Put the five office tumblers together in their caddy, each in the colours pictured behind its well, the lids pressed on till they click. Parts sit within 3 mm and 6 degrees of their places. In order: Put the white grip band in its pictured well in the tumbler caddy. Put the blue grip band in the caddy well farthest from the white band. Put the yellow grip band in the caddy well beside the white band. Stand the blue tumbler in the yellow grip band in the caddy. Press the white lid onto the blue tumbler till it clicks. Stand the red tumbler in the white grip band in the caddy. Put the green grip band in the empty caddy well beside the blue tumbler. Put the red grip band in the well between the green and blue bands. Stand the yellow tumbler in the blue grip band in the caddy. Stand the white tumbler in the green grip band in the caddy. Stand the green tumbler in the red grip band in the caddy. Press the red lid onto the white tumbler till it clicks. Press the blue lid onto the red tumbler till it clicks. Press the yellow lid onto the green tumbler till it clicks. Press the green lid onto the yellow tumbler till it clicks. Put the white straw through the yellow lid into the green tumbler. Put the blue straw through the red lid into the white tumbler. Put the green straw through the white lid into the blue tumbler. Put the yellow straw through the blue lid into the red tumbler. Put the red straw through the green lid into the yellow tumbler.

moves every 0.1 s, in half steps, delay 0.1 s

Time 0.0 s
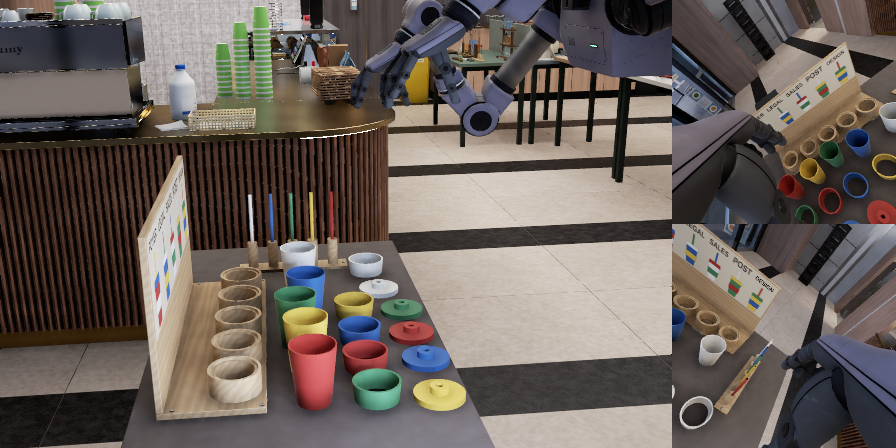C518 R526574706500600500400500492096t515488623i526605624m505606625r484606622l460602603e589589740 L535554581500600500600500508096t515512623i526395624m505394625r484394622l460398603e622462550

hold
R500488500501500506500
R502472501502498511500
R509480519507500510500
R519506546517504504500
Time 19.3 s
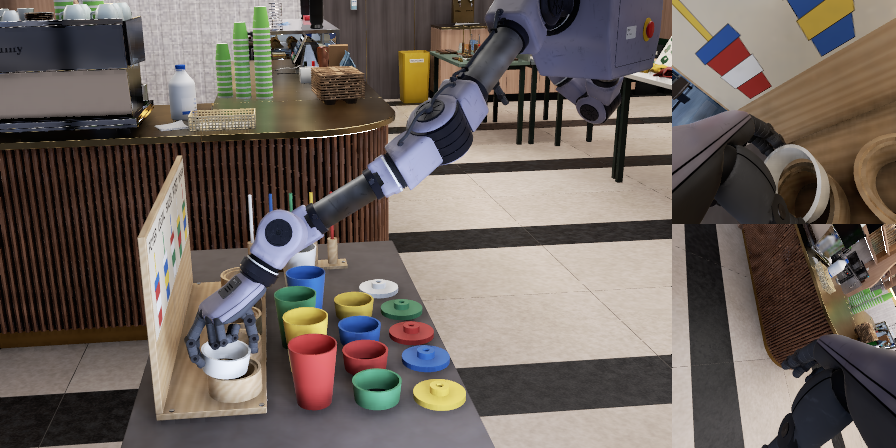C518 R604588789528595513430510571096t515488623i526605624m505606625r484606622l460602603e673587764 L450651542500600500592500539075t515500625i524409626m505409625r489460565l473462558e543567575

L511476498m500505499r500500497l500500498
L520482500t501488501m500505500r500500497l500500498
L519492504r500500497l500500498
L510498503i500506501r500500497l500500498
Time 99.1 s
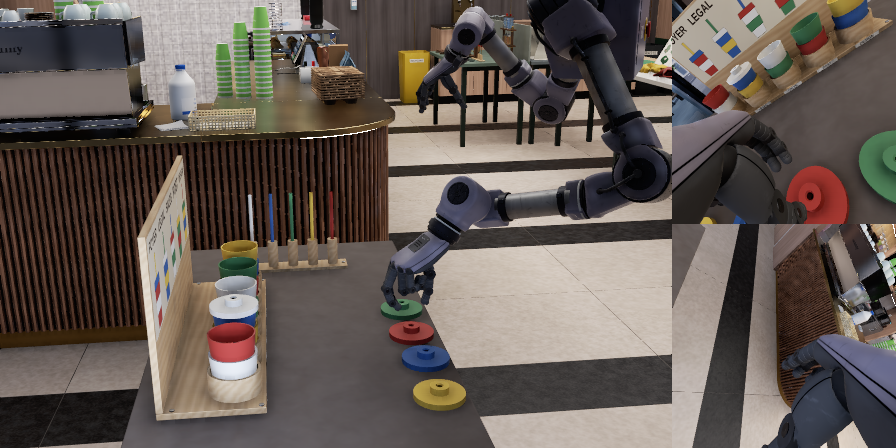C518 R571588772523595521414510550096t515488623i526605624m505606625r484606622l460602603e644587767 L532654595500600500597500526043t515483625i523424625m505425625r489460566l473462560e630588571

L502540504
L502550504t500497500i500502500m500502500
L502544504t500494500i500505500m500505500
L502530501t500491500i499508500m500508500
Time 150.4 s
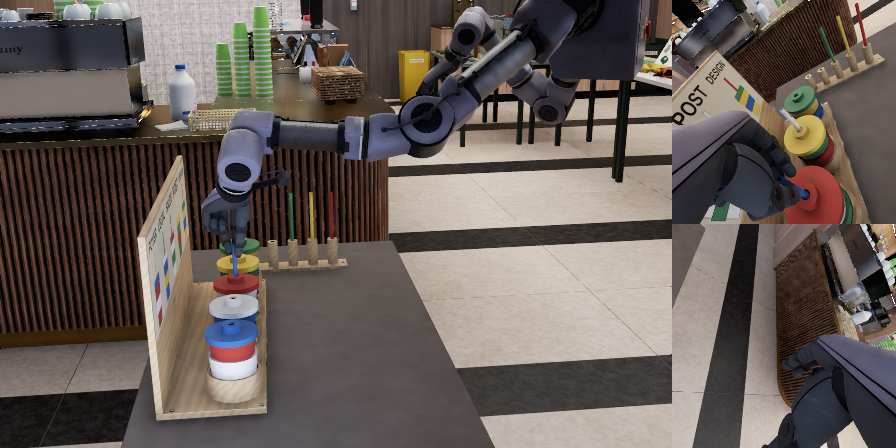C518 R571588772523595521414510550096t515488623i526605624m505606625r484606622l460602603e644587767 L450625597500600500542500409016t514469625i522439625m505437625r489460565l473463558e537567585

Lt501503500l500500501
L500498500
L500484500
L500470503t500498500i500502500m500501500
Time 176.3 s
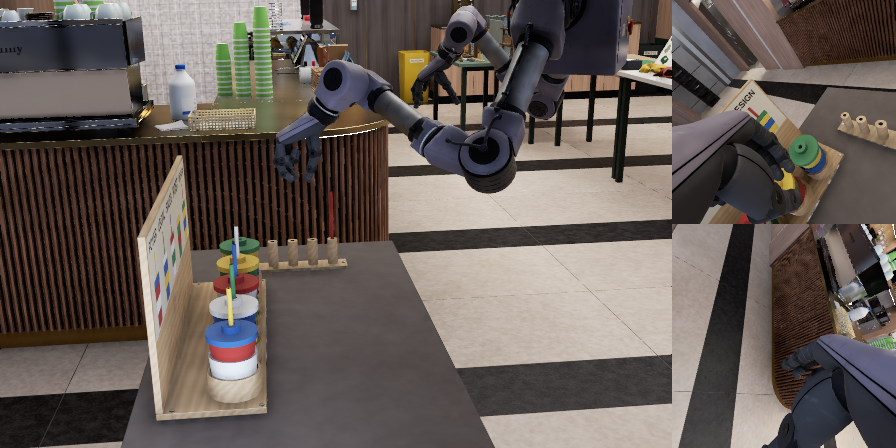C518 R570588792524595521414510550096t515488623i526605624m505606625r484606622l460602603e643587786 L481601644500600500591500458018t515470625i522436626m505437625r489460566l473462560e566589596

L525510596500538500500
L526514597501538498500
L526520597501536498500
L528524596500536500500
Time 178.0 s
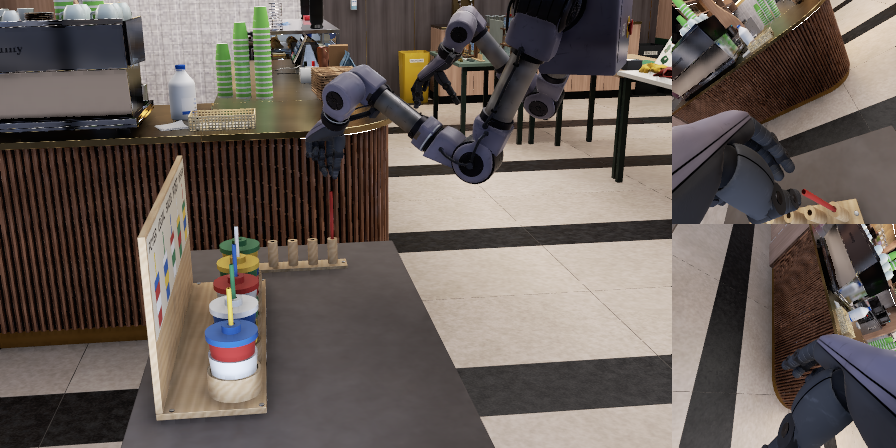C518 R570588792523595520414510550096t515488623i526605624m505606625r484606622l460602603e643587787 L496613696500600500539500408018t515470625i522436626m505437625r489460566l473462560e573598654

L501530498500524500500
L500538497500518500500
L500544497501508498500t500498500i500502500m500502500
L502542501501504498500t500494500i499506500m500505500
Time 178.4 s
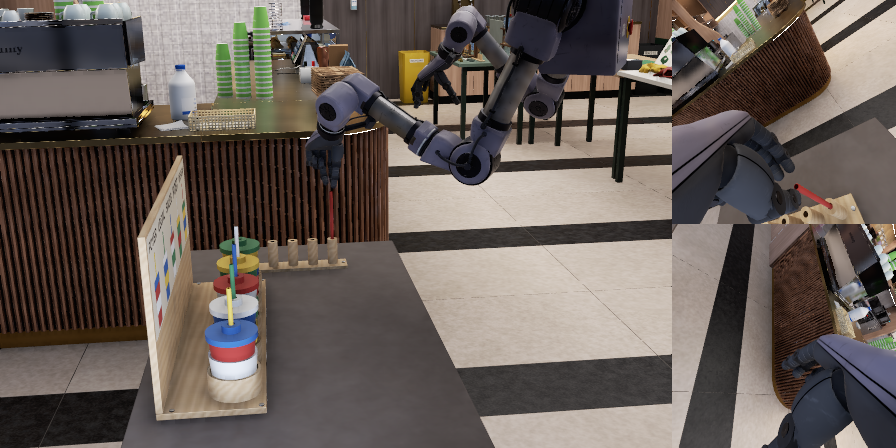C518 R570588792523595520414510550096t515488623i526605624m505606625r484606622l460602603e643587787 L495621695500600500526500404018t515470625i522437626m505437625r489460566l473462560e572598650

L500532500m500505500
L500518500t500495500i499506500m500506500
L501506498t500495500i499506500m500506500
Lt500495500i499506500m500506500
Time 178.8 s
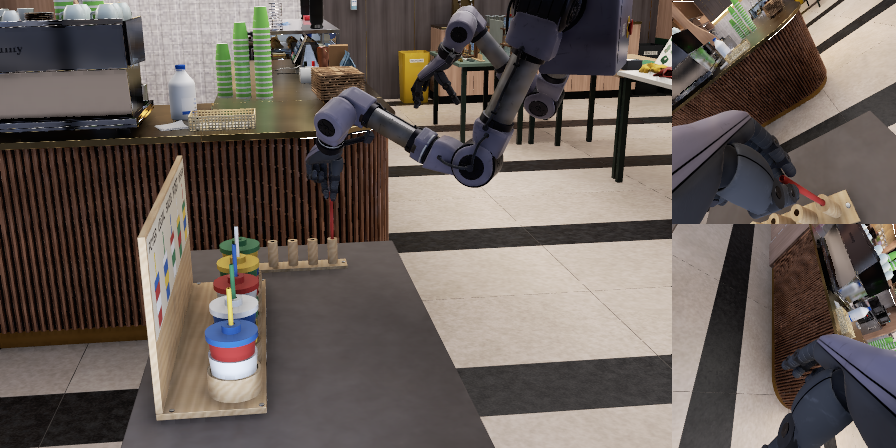C518 R570588792523595520414510550096t515488623i526605624m505606625r484606622l460602603e643587787 L496627695501600500525500403005t515463625i521443626m505444626r489460566l473462560e573599650

Lt500495500i500505500m500505500
L500498500t501497499i500502499m500501499l500500499
L500486500i500501498r500500499l500500498
L500470500r500500498
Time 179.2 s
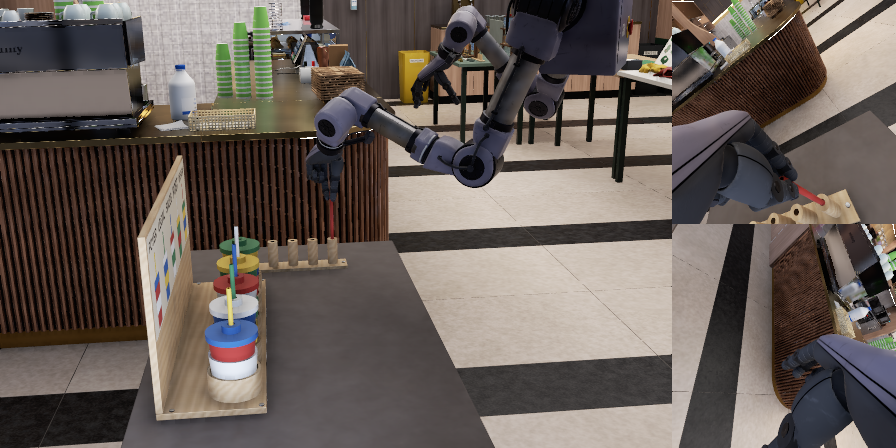C518 R570588792523595520414510550096t515488623i526605624m505606625r484606622l460602603e643587787 L496626695501600500525500403001t515462625i521447626m505446626r489460566l473462559e573599650

L499442502i500500499
L497420500
L489416492500498500500
L478424482500496500500
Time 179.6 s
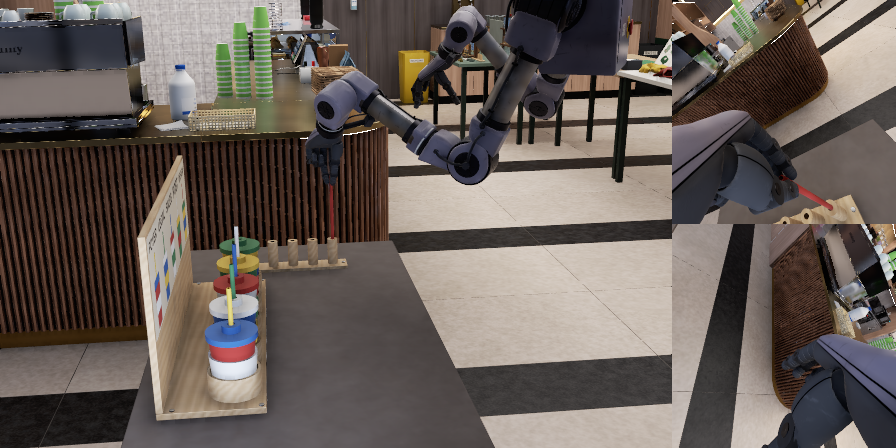C518 R570588792523595520414510550096t515488623i526605624m505606625r484606622l460602603e643587787 L495612695500600500526500403001t515462625i521445626m505446626r489460564l473462558e568596651

L464428467500496500500
L448430456500494500500
L438438446500494500500
L436448442500494500500
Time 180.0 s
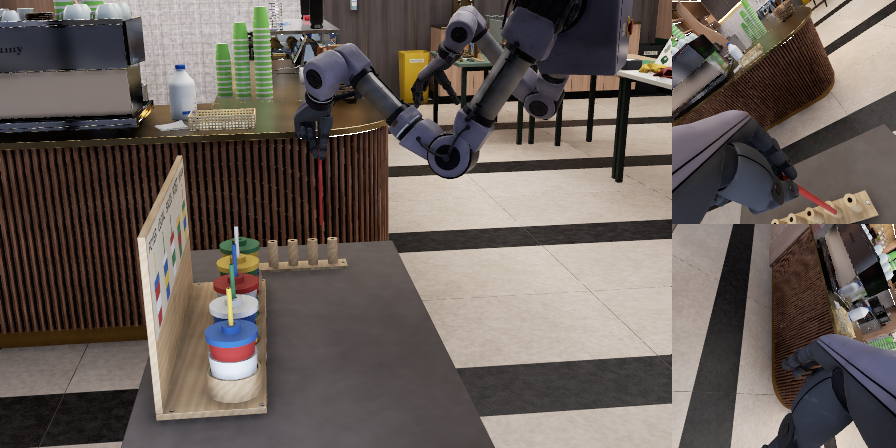C518 R570588792523595520414510550096t515488623i526605624m505606625r484606622l460602603e643587787 L486597687500600500530500404001t515462625i521445626m505446626r489460564l473462558e553590642

L434460438500492500500
L429472437500492500500
L426482432500492500500t499498499i500502499l500500499
L427490433502494501500
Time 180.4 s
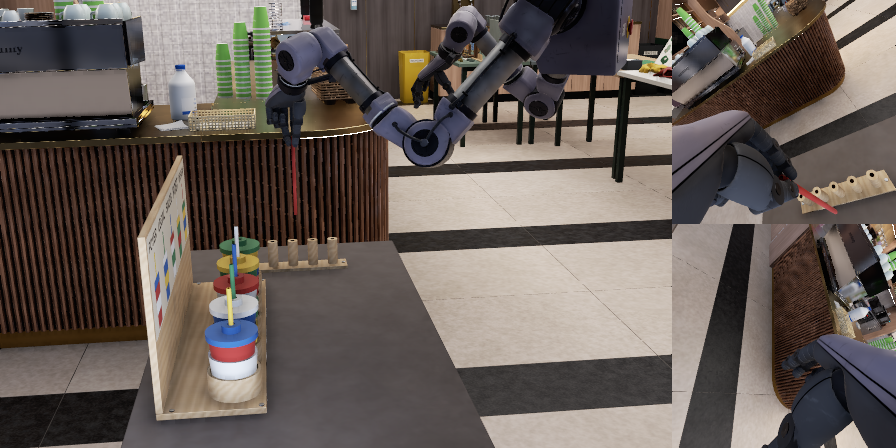C518 R570588792523595520414510550096t515488623i526605624m505606625r484606622l460602603e643587787 L471589674500600500534500406001t515462625i521445626m505446626r489460564l473462558e541581629

L427498431502494501500
L426504432500494500500
L428512439499494502500
L434520448499494502500
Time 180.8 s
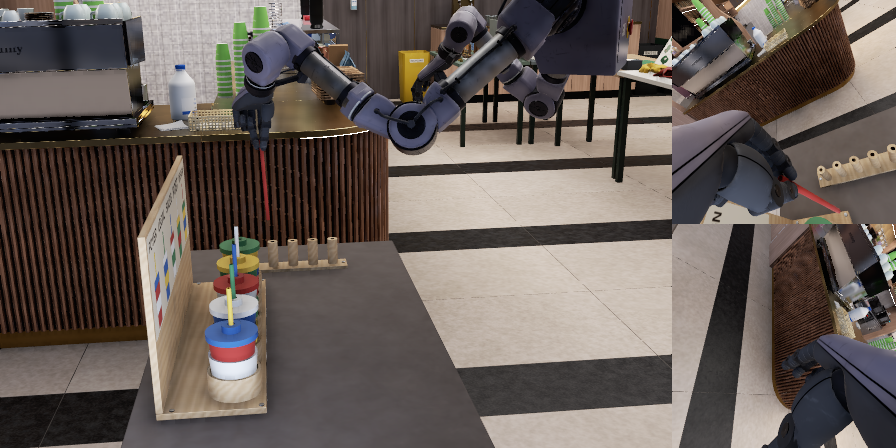C518 R570588792523595520414510550096t515488623i526605624m505606625r484606622l460602603e643587787 L455589659501600500539500408001t514462624i521446625m505446626r489460564l473462557e533572622

L451520462499494502500
L467514477
L485508490
hold
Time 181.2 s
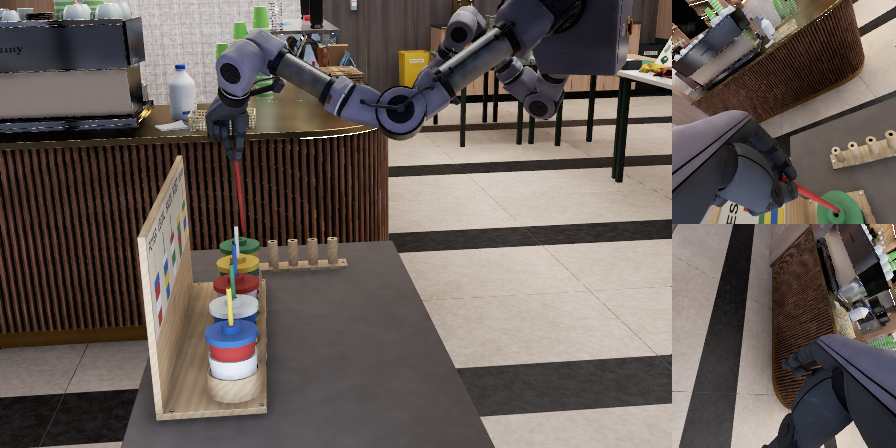C518 R570588792523595520414510550096t515488623i526605624m505606625r484606622l460602603e643587787 L445592651501600500542500409001t514462624i521446625m505446626r489460564l473462557e529567622

hold
hold
hold
L499502502
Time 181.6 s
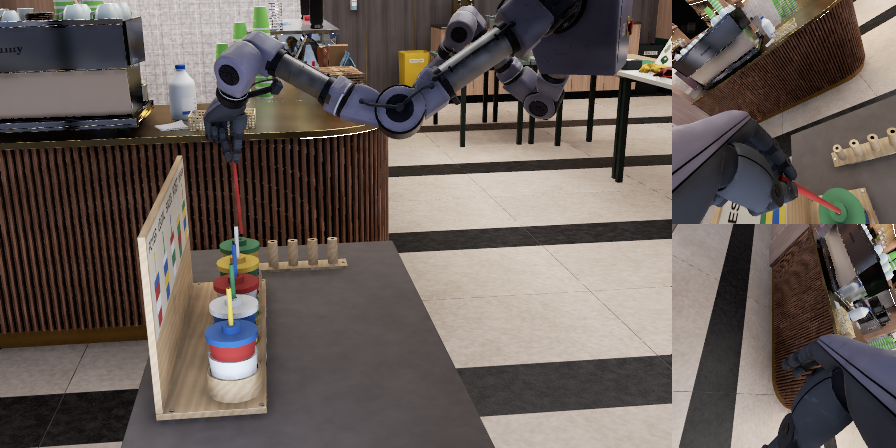C518 R570588792523595520414510550096t515488623i526605624m505606625r484606622l460602603e643587787 L445592651500600500542500409001t514462624i521446625m505446626r489460564l473462557e529567622

hold
hold
hold
L496504502
L493510503
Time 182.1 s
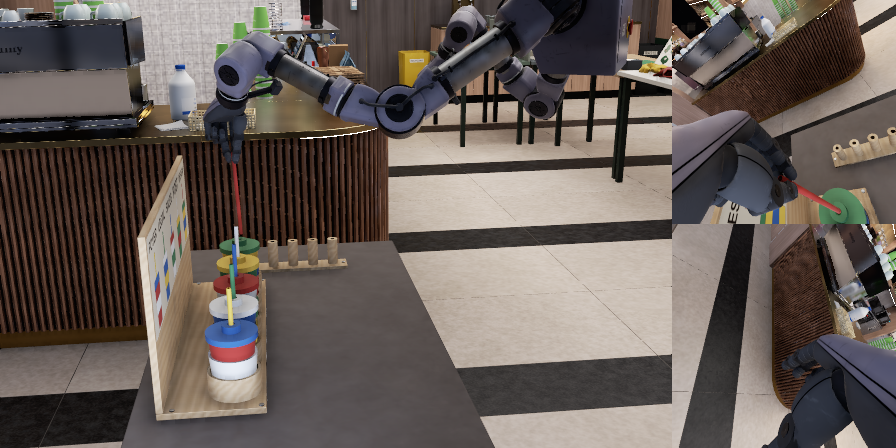C518 R570588792523595520414510550096t515488623i526605624m505606625r484606622l460602603e643587787 L445593651500600500542500409001t514462624i521446625m505446626r489460564l473462557e529567623

L493514503
L497516500
L500514500t501498499i500501500
L500516500
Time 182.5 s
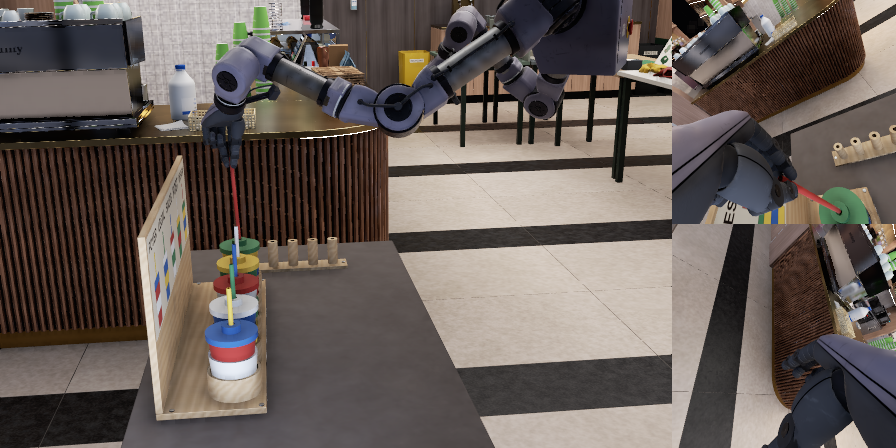C518 R570588792523595520414510550096t515488623i526605624m505606625r484606622l460602603e643587787 L444596652500600500542500409001t514462624i521446625m505446626r489460564l473462557e529567623

hold
hold
hold
hold
L503514500
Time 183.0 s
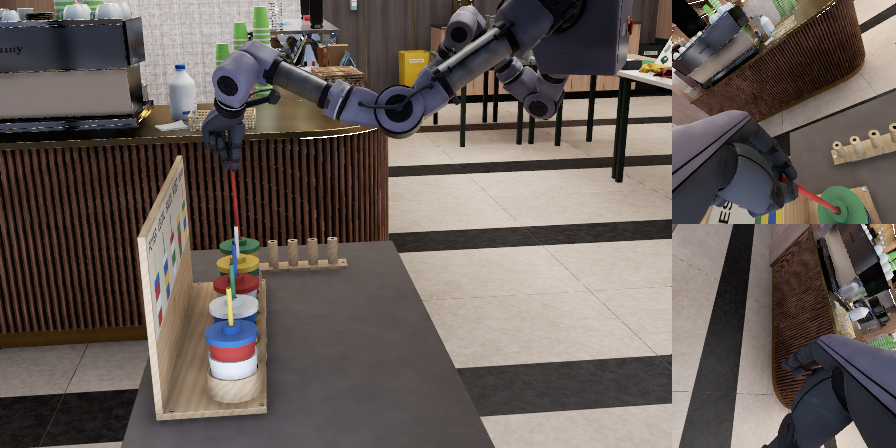C518 R570588792523595520414510550096t515488623i526605624m505606625r484606622l460602603e643587787 L444597652500600500542500409001t515462624i521446626m505446626r489460564l473462557e529567624

L503530500
L504552501
L504568501
L506576499
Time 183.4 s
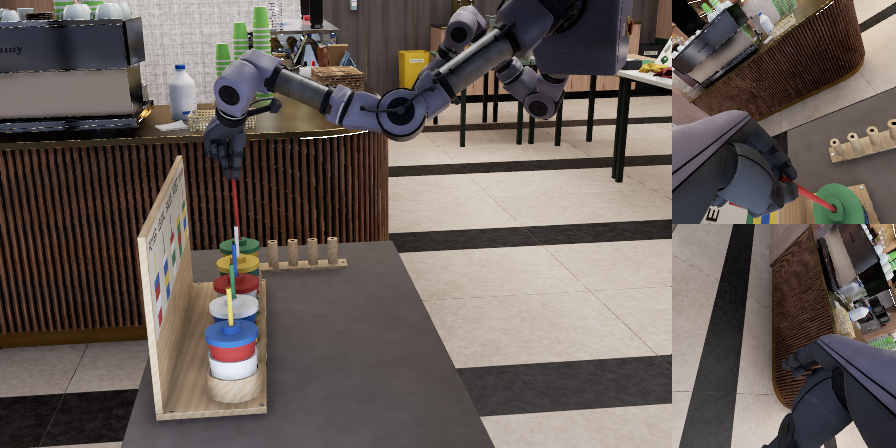C518 R570588792523595520414510550096t515488623i526605624m505606625r484606622l460602603e643587787 L444606652500600500542500409001t515462624i521446626m505446626r489460564l473462557e531570624

L506574499
L504564498
L503550500
L500532500t500499500i500501500
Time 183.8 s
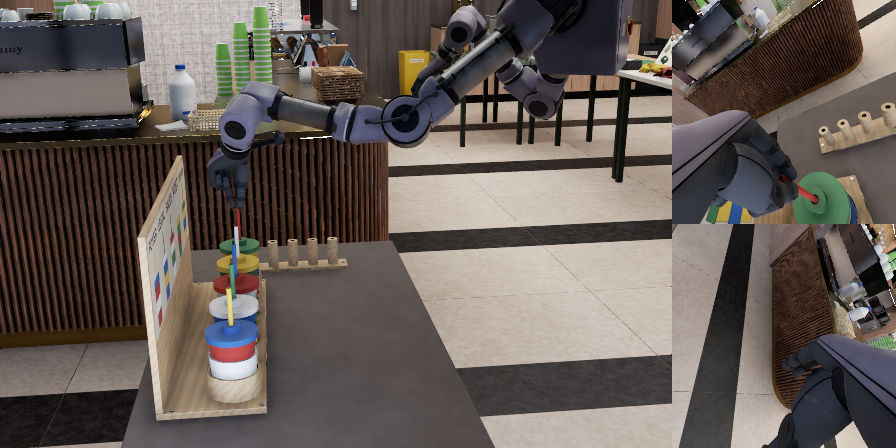C518 R570588792523595520414510550096t515488623i526605624m505606625r484606622l460602603e643587787 L446621651500600500542500409001t515462624i521446626m505446625r489460564l473462557e533573625

L500524500t500501500i500499500m500499500
hold
L500502500t500501500i500498500m500498500
Lt500501500
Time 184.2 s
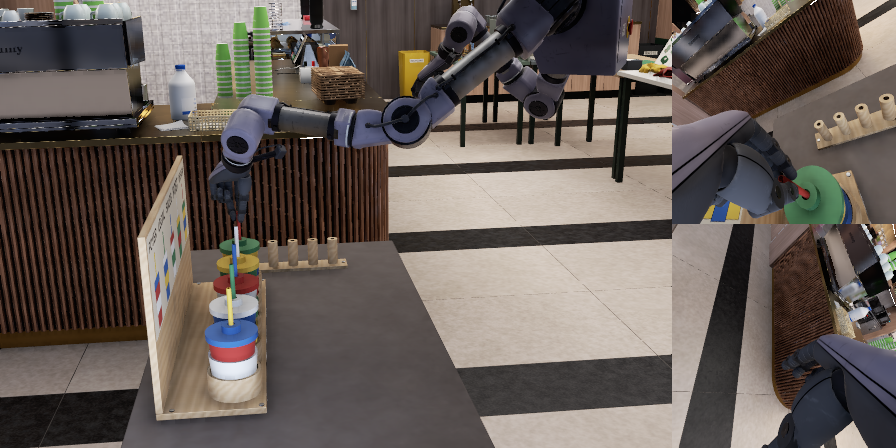C518 R570588792523595520414510550096t515488623i526605624m505606625r484606622l460602603e643587787 L446625652500600500542500409003t515463624i521445626m505445625r489460564l473462557e533573626

Lt500503500i500497500m500497500
Lt500507500i501492500m500493500r500500501l500500501
Lt500508500i501491500m500491500
Lr500500502l500500502
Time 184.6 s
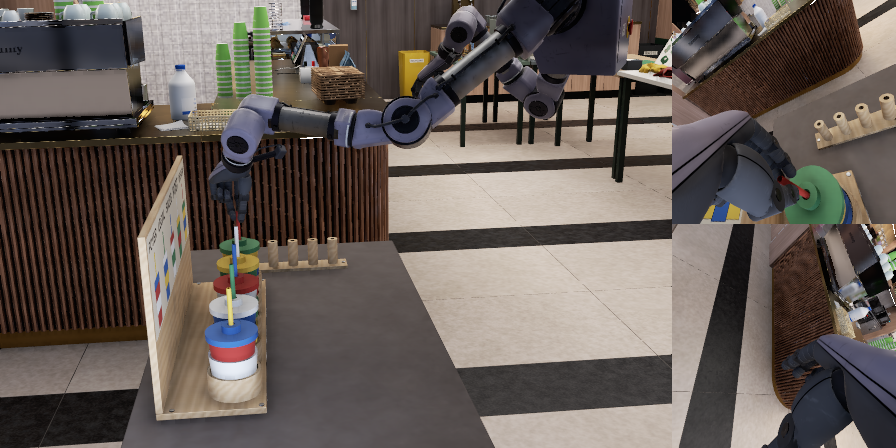C518 R570588792523595520414510550096t515488623i526605624m505606625r484606622l460602603e643587787 L446625652500600500542500409013t515468624i522439626m505439625r489460564l473462558e533573626

L500494500t500502500
L500482500
L504468501
L513458502
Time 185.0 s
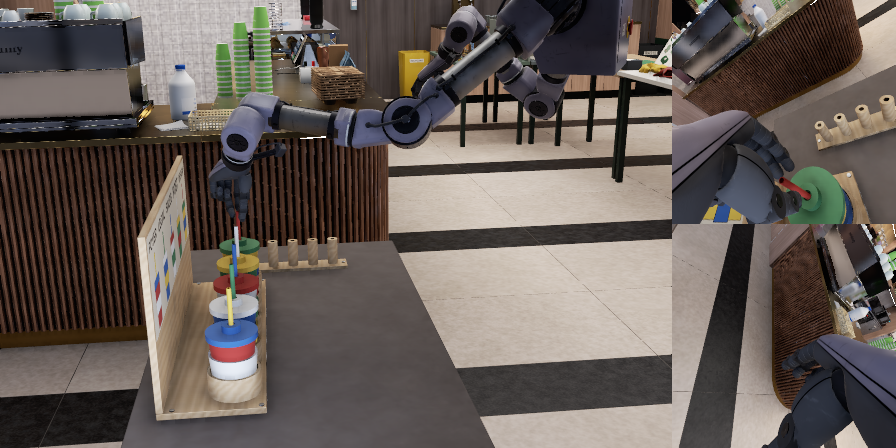C518 R570588792523595520414510550096t515488623i526605624m505606625r484606622l460602603e643587787 L446622652500600500542500409022t515471624i522435626m505434625r489460566l473462559e534573625

L532456503
L559458507
L579468510t500503500i500498500m500498500
L589478509t500506500i501494500m500494500
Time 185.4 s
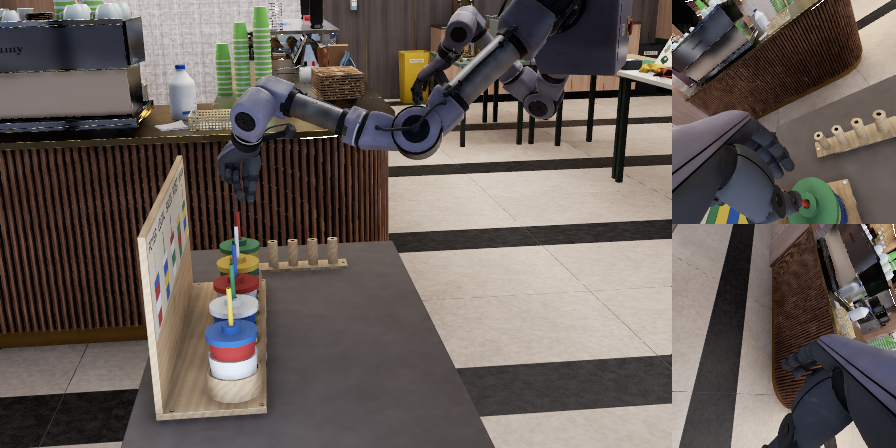C518 R570588792523595520414511550096t515488623i526605624m505606625r484606622l460602603e643587787 L455613653499600500542500409022t515471624i522435626m505434625r489460566l473462559e543581616

L593484507t500509500i501491500m500491500
L593490505t500511500i501490500m500490500
L581494504t500511500i501489500m500490500
L555496502t500511500i501489500m500489500
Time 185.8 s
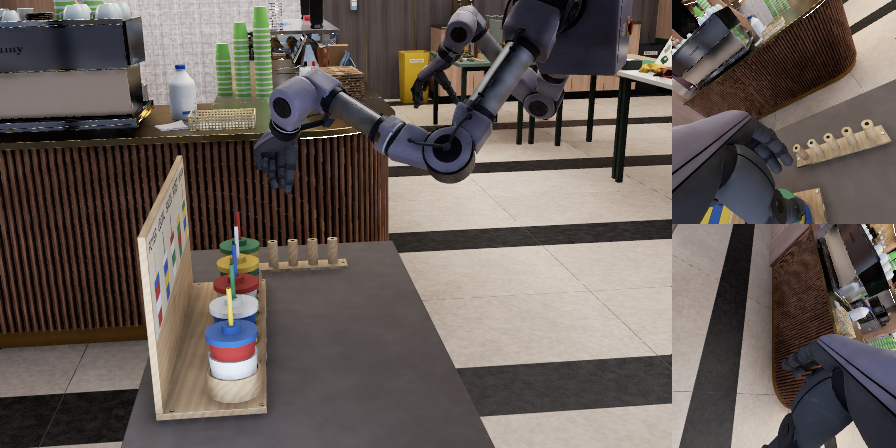C518 R570588792523595520414511550096t515488623i526605624m505606625r484606622l460602603e643587787 L475609654499600499542500409043t515482624i523424626m505424626r489460566l473462559e556587604

L529496501t500511500i501489500m500489500
Lt500511500i501490500m500489500
L503500500t500512500i501490500m500489500
Lt500512500i501490500m500489500
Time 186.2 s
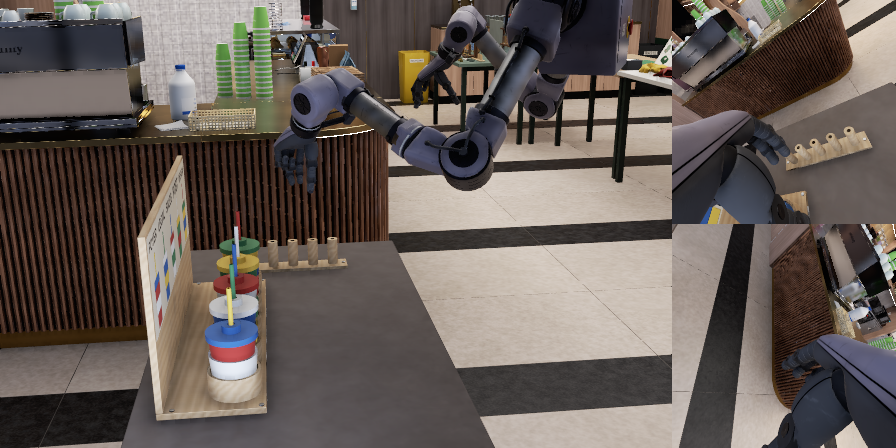C518 R570588792523595520414510550096t515488623i526605624m505606625r484606622l460602603e643587787 L481609654500600500542500409071t515496624i524410626m505410626r489460566l473462559e559587601

Lt500510500i501491500m500491500
hold
hold
hold
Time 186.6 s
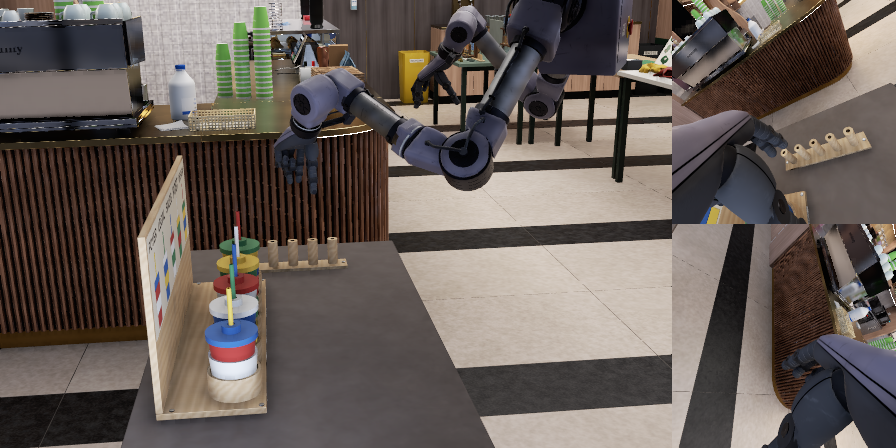C518 R570588792523595520414510550096t515488623i526605624m505606625r484606622l460602603e643587787 L481609654500600500542500409094t514508624i525399626m505399626r489460566l473462559e559587601

hold
hold
hold
hold
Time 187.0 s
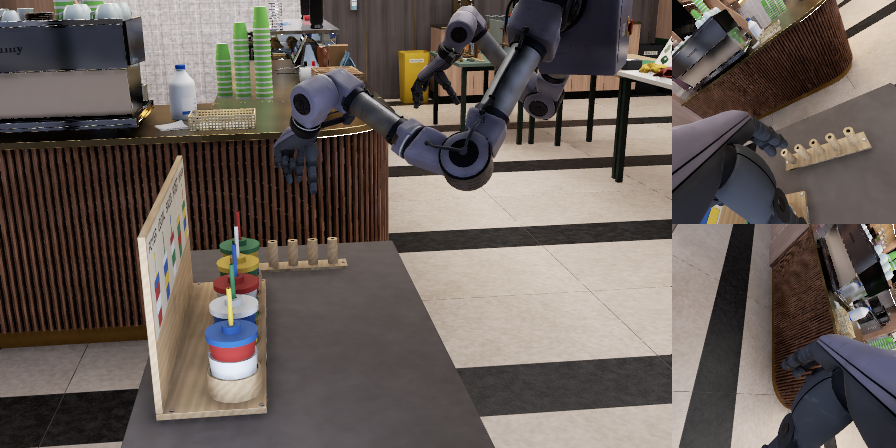C518 R570588792523595520414510550096t515488623i526605624m505606625r484606622l460602603e643587787 L481609654500600500542500409094t514508624i525399626m505399626r489460566l473462559e559587601

hold
hold
hold
hold
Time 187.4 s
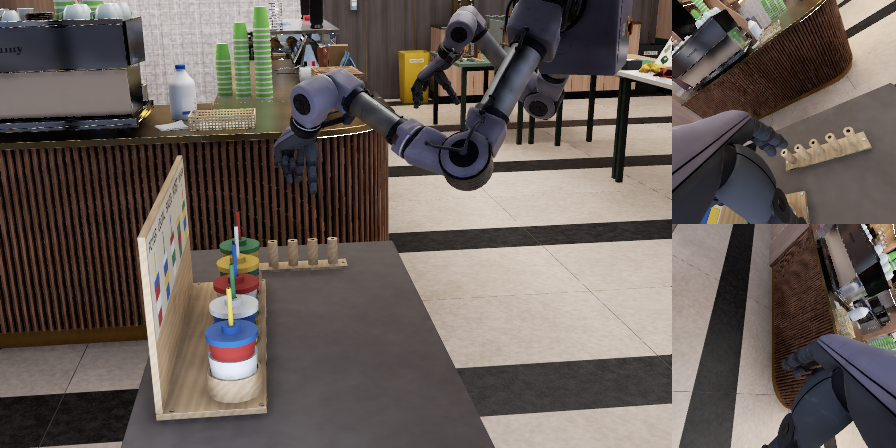C518 R570588792523595520414510550096t515488623i526605624m505606625r484606622l460602603e643587787 L481609654500600500542500409094t514508624i525399626m505399626r489460566l473462559e559587601

done
